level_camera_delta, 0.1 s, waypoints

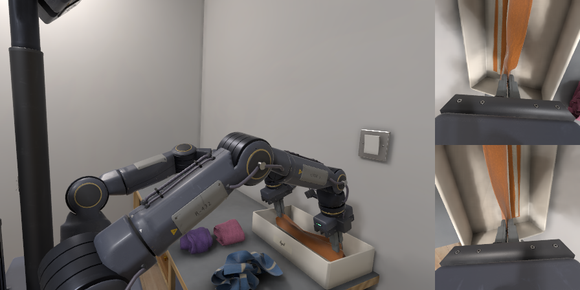R 371 390 691, 28 95 14, 85 -31 42, 3. L 259 389 917, 28 95 14, -85 31 -42, 3. Base. Camera 1231, 1 14 99, 100 -4 0

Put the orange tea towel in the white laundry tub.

R486519493496500507497 L486519494496500507497 B500500500
